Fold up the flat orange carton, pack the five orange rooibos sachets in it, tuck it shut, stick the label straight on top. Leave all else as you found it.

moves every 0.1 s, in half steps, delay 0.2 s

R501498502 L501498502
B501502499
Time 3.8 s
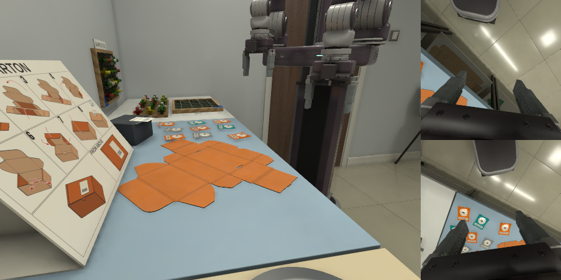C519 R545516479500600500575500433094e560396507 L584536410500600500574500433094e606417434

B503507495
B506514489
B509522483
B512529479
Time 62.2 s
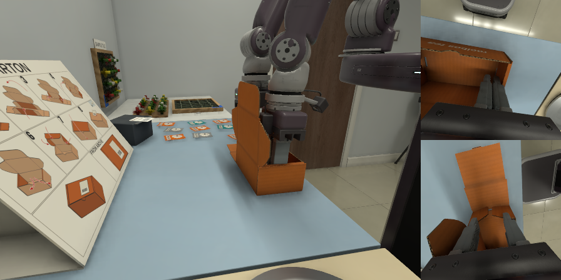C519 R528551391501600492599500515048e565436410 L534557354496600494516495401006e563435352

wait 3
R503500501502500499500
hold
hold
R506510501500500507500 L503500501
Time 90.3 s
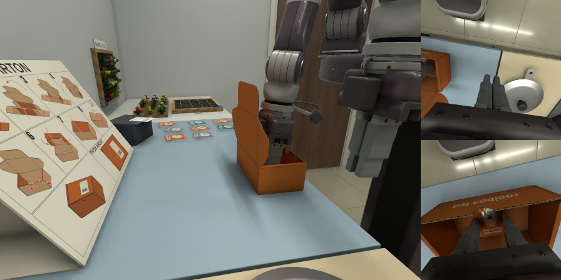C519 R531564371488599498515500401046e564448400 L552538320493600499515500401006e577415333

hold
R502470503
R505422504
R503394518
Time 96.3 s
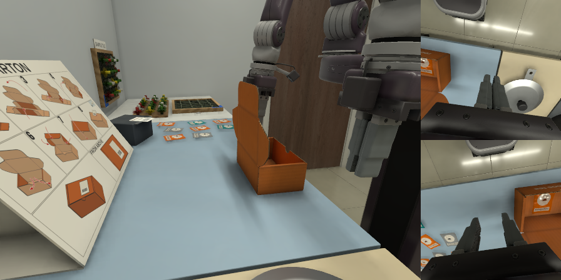C519 R533544403487599498520501402043e567425422 L552538320493600499515500401006e577415333

R499492379498506497500
R489492379
R490494405497502499500
R497496453
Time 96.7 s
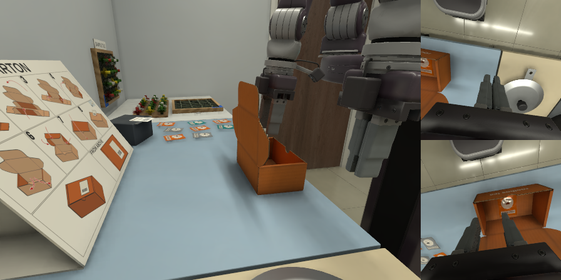C519 R533542381488599499516501401043e570428412 L552538320493600499515500401006e577415333

hold
hold
hold
R487502551500498500535
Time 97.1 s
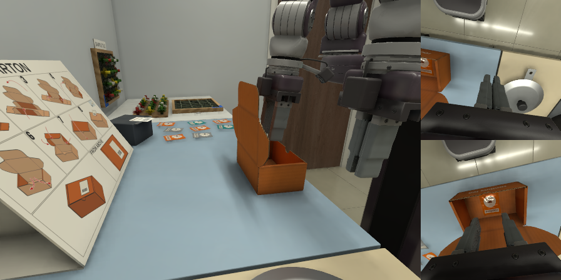C519 R532542372488599498515500401043e570432406 L552538320493600499515500401006e577415333

R472506600500496500500
R467506620498494501500
R469508621499494503500
R468508619501492502500
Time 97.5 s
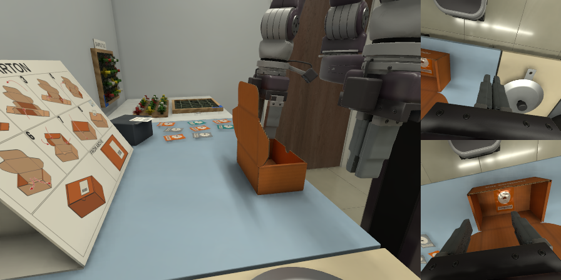C519 R527543388488599497518499402078e566429415 L552538320493600499515500401006e577415333

R466506619503492501500
R458508615501494502500
R444508609501494502500
R426508593501494502500
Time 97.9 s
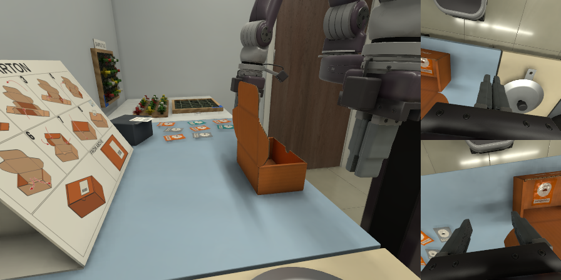C519 R520545413487599496524499403078e559427429 L552538320493600499515500401006e577415333

R406508575501492502500
R393506560501492502500
R388506549501494502500
R384506544501494502500
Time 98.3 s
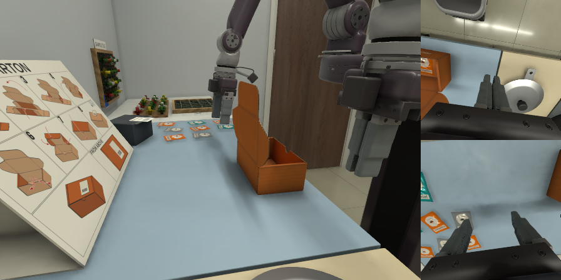C519 R501547430488599495529499404078e549434440 L552538320493600499515500401006e577415333

R384506544502494503500
R386506543501494504500
R393506538499494503500
R432502525
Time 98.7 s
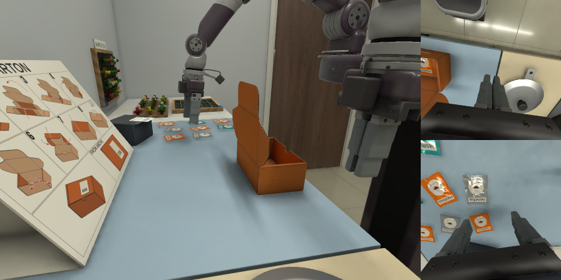C519 R476549440488599495534499406078e538448446 L552538320493600499515500401006e577415333

hold
hold
hold
hold
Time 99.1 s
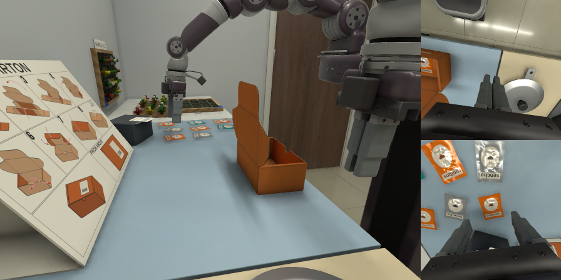C519 R468550443488599495535499406078e534455448 L552538320493600499515500401006e577415333

R500500500
R499514498
R498538497
R499556496
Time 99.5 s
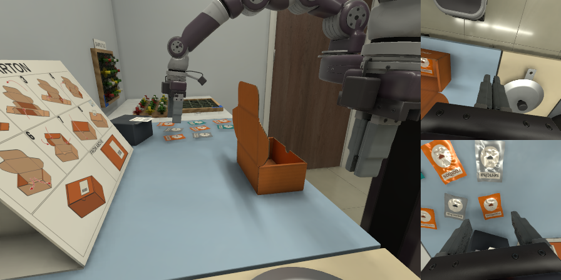C519 R468550443487599495535500406078e534456448 L552538320493600499515500401006e577415333

R497560495
R498550497
R500528500
R503510501
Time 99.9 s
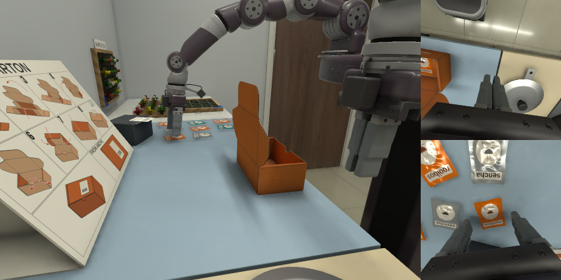C519 R467563442488599495535500406078e532468447 L552538320493600499515500401006e577415333

hold
R503500501
hold
hold
